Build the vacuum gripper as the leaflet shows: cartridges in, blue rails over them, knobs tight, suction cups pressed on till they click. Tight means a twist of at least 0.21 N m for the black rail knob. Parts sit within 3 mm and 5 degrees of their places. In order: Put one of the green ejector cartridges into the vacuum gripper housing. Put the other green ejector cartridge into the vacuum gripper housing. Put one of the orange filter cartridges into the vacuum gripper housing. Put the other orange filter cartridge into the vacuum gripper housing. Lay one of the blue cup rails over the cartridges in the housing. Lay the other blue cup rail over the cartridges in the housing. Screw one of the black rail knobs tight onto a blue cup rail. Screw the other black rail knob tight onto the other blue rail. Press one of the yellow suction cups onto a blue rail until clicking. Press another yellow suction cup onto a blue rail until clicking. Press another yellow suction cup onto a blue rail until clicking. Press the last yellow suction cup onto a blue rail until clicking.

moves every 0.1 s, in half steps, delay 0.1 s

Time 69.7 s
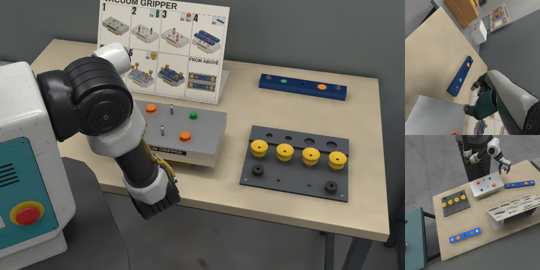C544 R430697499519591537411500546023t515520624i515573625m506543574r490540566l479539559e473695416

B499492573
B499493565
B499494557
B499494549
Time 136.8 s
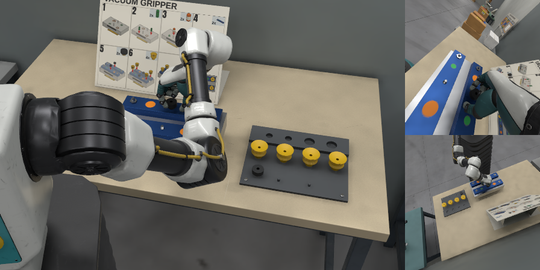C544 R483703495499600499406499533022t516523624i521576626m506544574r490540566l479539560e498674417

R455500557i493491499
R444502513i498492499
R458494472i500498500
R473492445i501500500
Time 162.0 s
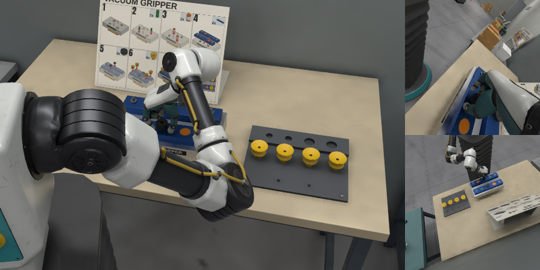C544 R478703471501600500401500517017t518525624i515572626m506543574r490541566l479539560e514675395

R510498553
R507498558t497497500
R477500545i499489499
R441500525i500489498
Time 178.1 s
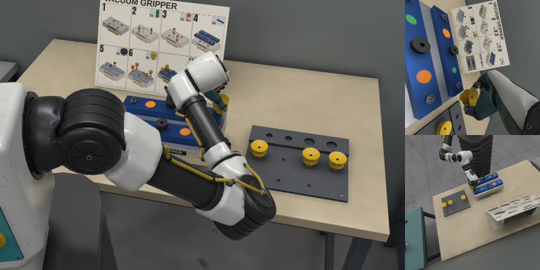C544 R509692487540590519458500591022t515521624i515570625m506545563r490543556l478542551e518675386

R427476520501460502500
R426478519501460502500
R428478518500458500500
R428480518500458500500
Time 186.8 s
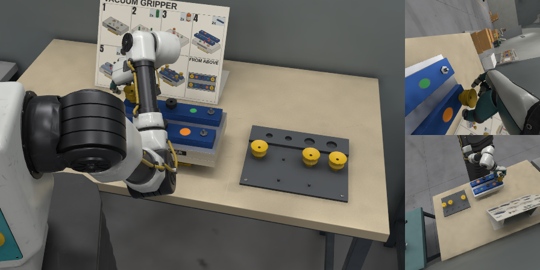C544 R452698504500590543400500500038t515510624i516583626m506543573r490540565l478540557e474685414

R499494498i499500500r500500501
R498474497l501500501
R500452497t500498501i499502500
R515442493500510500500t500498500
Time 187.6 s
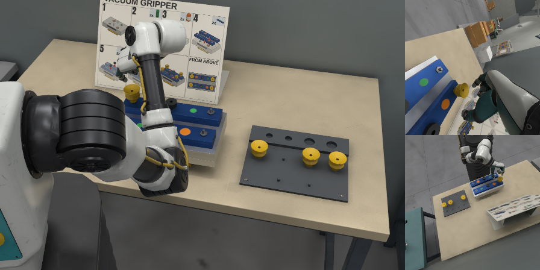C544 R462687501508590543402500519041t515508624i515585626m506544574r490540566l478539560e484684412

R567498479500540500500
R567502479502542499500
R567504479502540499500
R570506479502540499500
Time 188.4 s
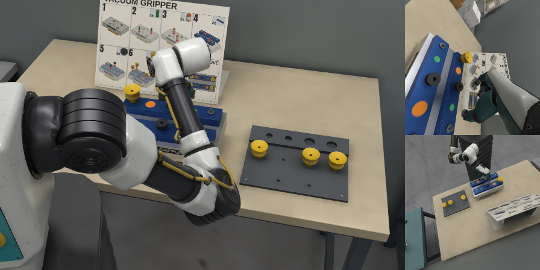C544 R490690493529590533426499567041t515508624i515585626m506544574r490540566l478539560e508680394

R568514480502540499500
R568514480500540500500
R569514482500542500500
R569514482500542500500
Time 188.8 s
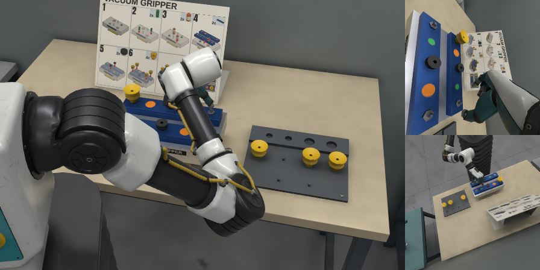C544 R504693489536590524446499584041t515508624i515585626m506544574r490540566l478539560e518675386

R569516482500540500500
R569516482502540499500
R569518482502540499500
R569518482500540500500
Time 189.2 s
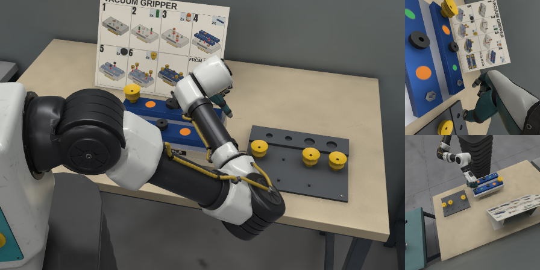C544 R518697485541590514471499596041t515508624i515585626m506544574r490540566l478539560e525669380

R569518482499540498500
R569518482499540498500
R569520482500540500500
R571518484500540500500
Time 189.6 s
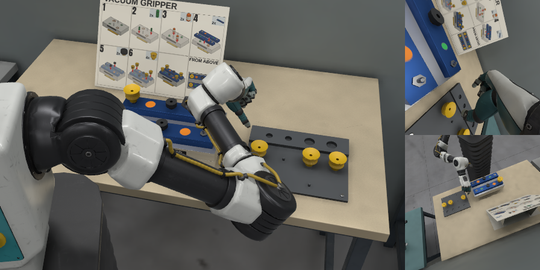C544 R532701481543590502498499600041t515508624i515585626m506544574r490540566l478539560e528664378

R571520484500540500500
R571520484499542498500
R569522482499540498500
R569522482500540497500
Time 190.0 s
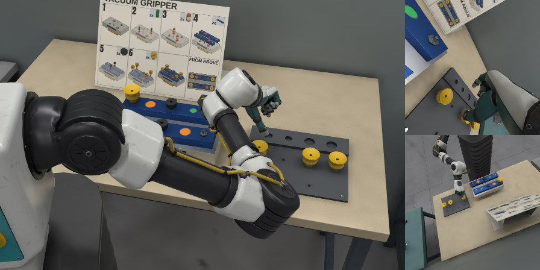C544 R547706478541590490525499597041t515508624i515585626m506544574r490540566l478539560e528665379

R571524481502540499500
R571524484500540500500
R572524482500540500500
R569526482499540498500
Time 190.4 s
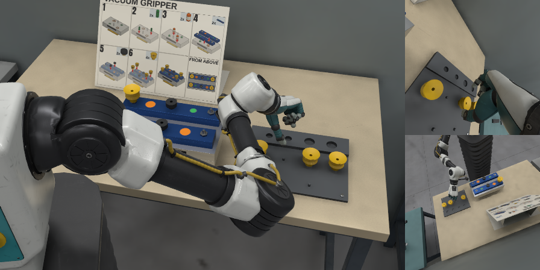C544 R561711474537591479550499587041t515508624i515585626m506544574r490540566l478539560e526667382

R569530482499540498500
R559530485500534497500
R546530487502526499500
R525522493502514499500
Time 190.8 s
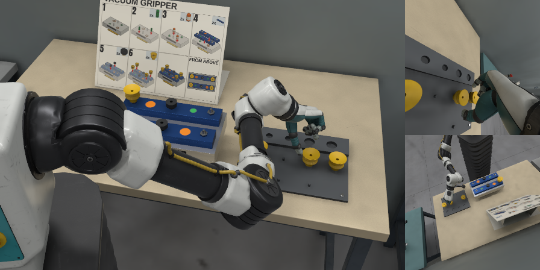C544 R573718471531590471569499573041t515508624i515585626m506544574r490540566l478539560e522670388

R509512495
hold
hold
R497496500
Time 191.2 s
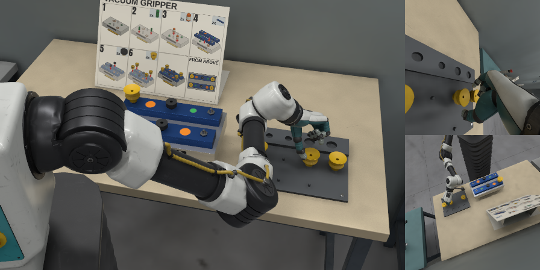C544 R574719470531590471571499571041t515508624i515585626m506544574r490540566l478539560e521671388

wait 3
R499504498498500501500
R499514498t500506500i500497499
R499528498498502501500
R497534500i500495500
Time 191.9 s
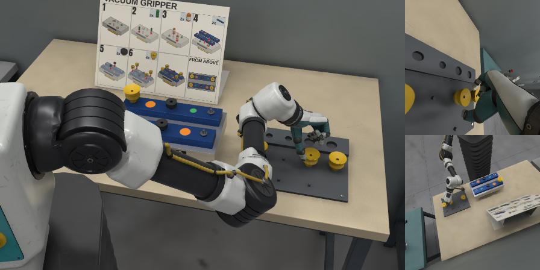C544 R574722470530590470571500571037t515511624i515583625m506544574r490540566l478539560e519672390

R498526501499500498500t500504500i500495500
R497512500i500495500
R499500498t500503500i500495500
Rt500503500i500496500
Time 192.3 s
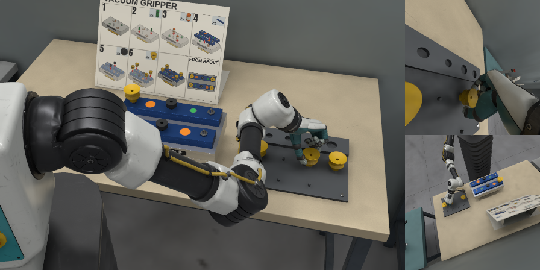C544 R575727470531590469571500571029t515516624i515577625m506544574r490540566l478539560e517674391

Rt500504500i500495500
Rt500504500i500496500
Rt500504500i500496500
Rt500500501i500499500
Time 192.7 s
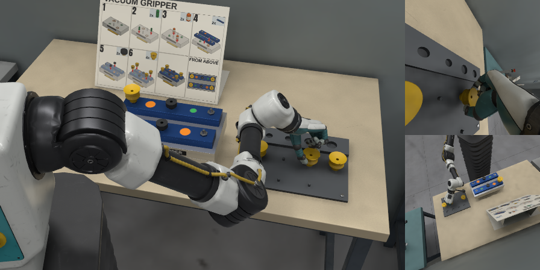C544 R574727470531590469571500571024t515519624i515572625m506544574r490540566l478539560e517674391

Rt501508499i501492499m500500499r500500499l501500499
Rt501516496i502484496m500500497r500500497l501500497
Rt502521494i503479494
Rt502520495m500500497r500500497l501501497
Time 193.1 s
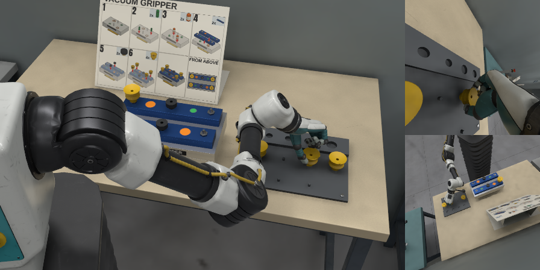C544 R574727470531590469571500571021t515521624i515571625m507544572r490540563l479539557e517674391

Rt502521495i503479494m500500497r500500497l501501497
Rt501521495m500500497
Rm500500497r500500497l500500498
R497488500
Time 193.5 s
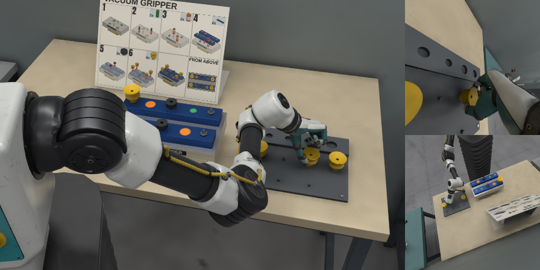C544 R574727470531590469571500571021t515521624i516571625m507544568r490540560l479540554e517674391

R497474500t502521495m500500497r500501497l500500498
R488452501498496504500
R469434506493490508500m500500497r500501498l500501498
R447428513491482512500
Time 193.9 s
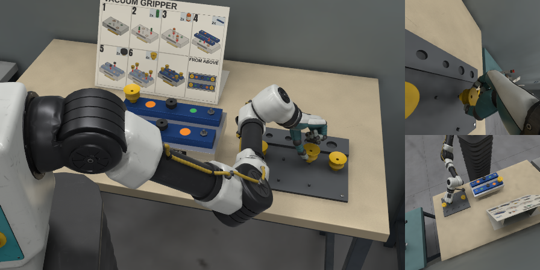C544 R572719471529590469569503573021t515521624i516571625m507544565r490541557l479540552e520671389

R425440517487474515500
R415454520486468518500m500501499r500501499l500501499
R410464521486466518500
R412468520486464518500
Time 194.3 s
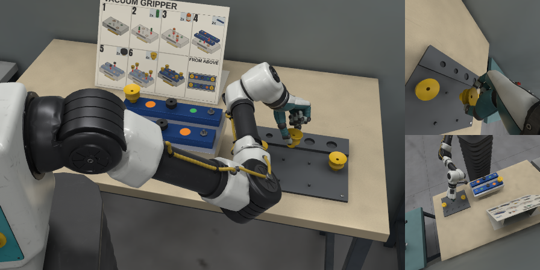C544 R557710474527591467553515584021t515521624i516571625m507545563r490542556l478541551e522669390

R411472518487464520500r499502499
R412472517489464519500
R414472516492464516500
R415472515494462515500
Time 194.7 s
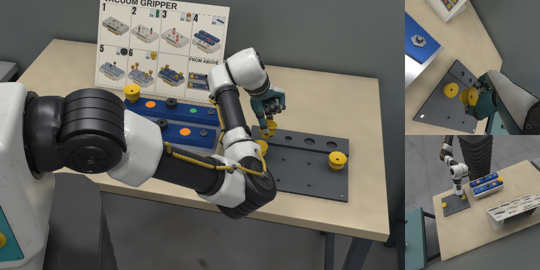C544 R540705478524591466528526592021t515521624i516571625m507545563r490543555l478542550e520670393

R417474513494462515500
R419474512495462514500
R419474512495462514500
R420474511497460512500
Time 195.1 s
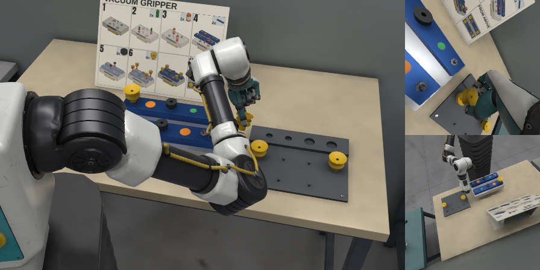C544 R525701480525592470501531595021t515521624i516571625m507545563r490543555l478542550e516673397

R422472510497460512500
R423472508499462511500
R425472507501462512500
R426472506503462510500t503521495
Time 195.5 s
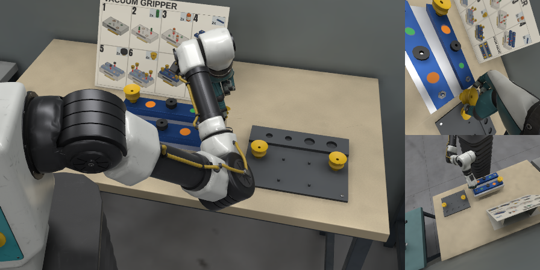C544 R510696483525594475474531591021t515521624i516571625m507545563r490543555l478542550e511675401

R427472503505460509500
R427472503505460509500
R428472502505460509500
R430470504506460508500
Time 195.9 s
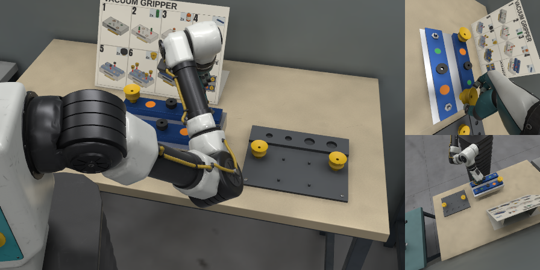C544 R496691484525596485448526582021t516521624i516571625m507545563r490543555l478542550e505678405

R433472501508460507500
R434472500509462508500
R436474499509462508500
R438474498510462507500
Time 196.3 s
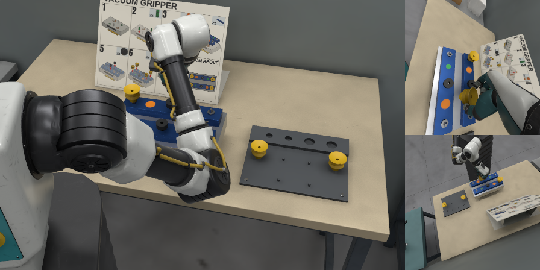C544 R484686485522597497428519566021t516521624i516571625m507545563r490543555l478542550e500679408

R436476496512460506500
R438476495512462506500
R438478495512462506500
R441480495515462506500
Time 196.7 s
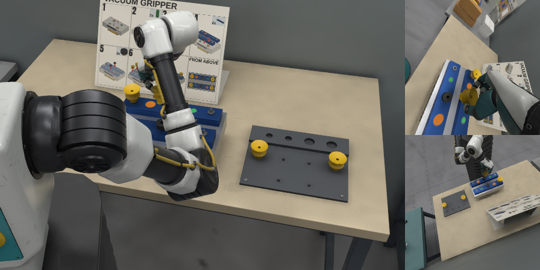C544 R472682485518598510412511546021t516521624i516571625m507545563r490543555l478542550e494681411

R442482494516462505500
R445484491516464505500
R445488491516464505500
R447494490519464505500
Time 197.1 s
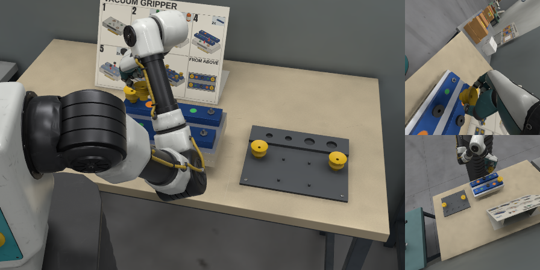C544 R461680484510596525403504524021t516521624i516571625m507545563r490543555l478542550e488683411

R446502489519464505500
R449518486519464505500
R449538486518466504500
R459554489517472502500
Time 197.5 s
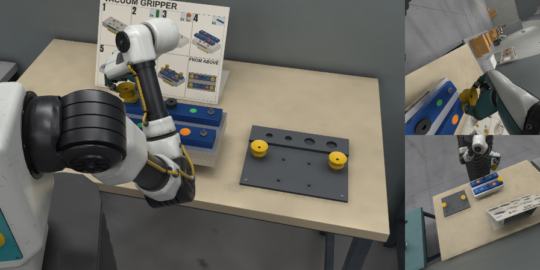C544 R451683483500592538400500500021t516521624i516571625m507545563r490543555l478542550e482687407

R473562491511482501500
R486550495506492501500
R495532496
R497510500
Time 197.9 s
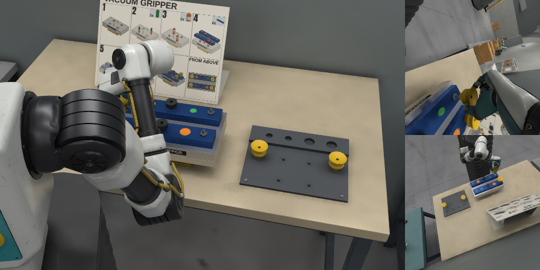C544 R447693482495590543400499492021t516521624i516571625m507545563r490543555l478542550e478691401

hold
hold
hold
R499500498
R500504500502500499500
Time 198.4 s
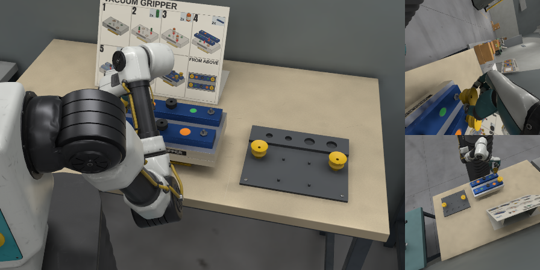C544 R447694482496590543400499492021t516521624i516571625m507545563r490543555l478542550e478691401

R500510500
R498510501502500499500
R497510500
R497510500
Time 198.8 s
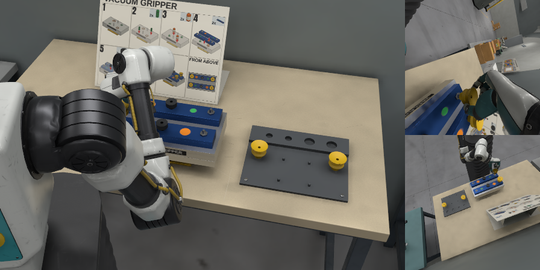C544 R447696482496590544400500492021t516521624i516571625m507545563r490543555l478542550e477692400

R497510500
R497510500
R499510498
R499510498
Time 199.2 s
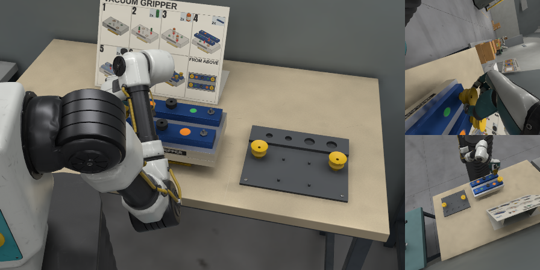C544 R447699482496590544400500492021t516521624i516571625m507545563r490543555l478542550e477692398

R499508498
R499496498
hold
hold
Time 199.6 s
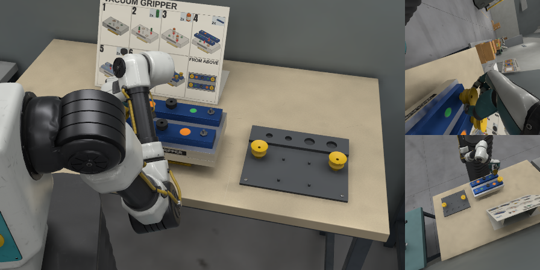C544 R447698482496590544400500492021t516521624i515571625m507545563r490543555l478542550e477692398

hold
hold
hold
R499506498t502525493i503475492
R499514498t502532490i504468489
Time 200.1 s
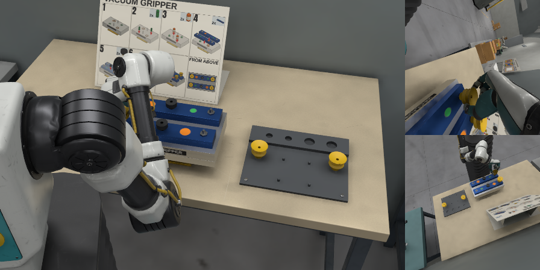C544 R447699482496590544400500492021t516522624i515570625m507545563r490543555l478542550e477692398

R499520498t503533489i505468488
R497524500i506467488
R498526501
R498528501t504533489
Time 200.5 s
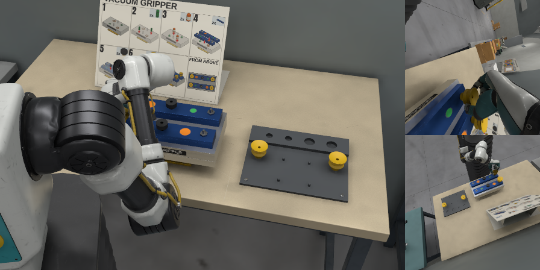C544 R447699482496589545400500492020t514522624i514570625m507545563r490543555l478542550e477693397

hold
R498524501
R500512503
R500500503
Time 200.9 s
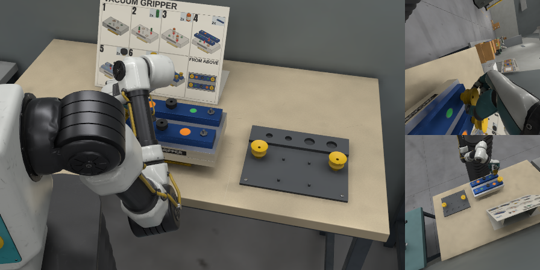C544 R447699482496589545400499492020t513522624i514571625m507545563r490543555l478542550e477693397

R498494501
R498488501
hold
hold
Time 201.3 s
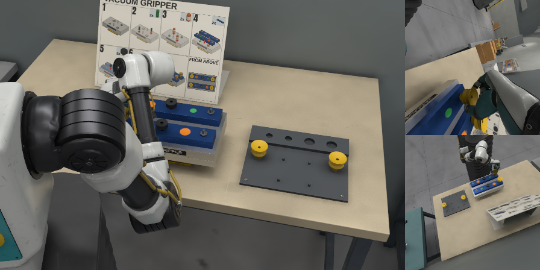C544 R447699482496590543400500492021t515522624i515571625m507545563r490543555l478542550e477692398

R497490500
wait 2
R499498498500500500500
Rt501533488i505467487
hold
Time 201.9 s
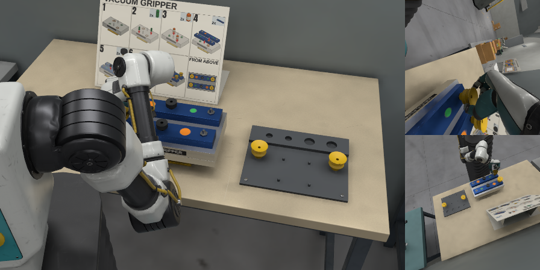C544 R447699482496590543400499491021t515522624i515570625m507545563r490543555l478542550e477692398

hold
hold
hold
R498496497500500500500
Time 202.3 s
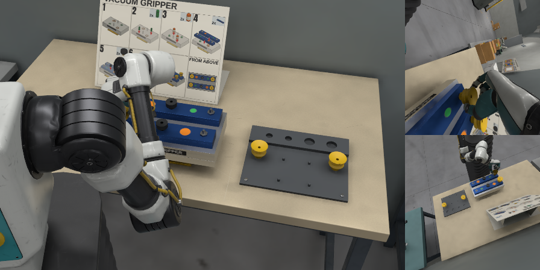C544 R447699483496590543400499492020t516522624i518571626m507545563r490543555l478542550e477692398

hold
hold
hold
Rt501530490i501469488
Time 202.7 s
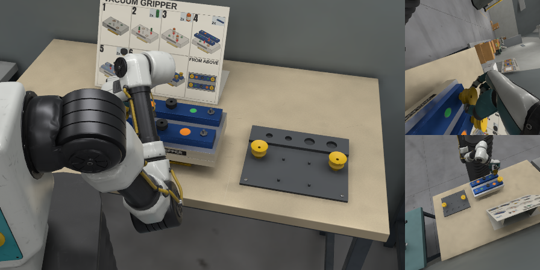C544 R447699483495590543400498492020t516522624i519571626m507545563r490543555l478542550e478692398

Rt500514497i500486496
R499492498503498498500t501500500i502500500
R498490501t502498500i504503501
Rt501496499i502504500
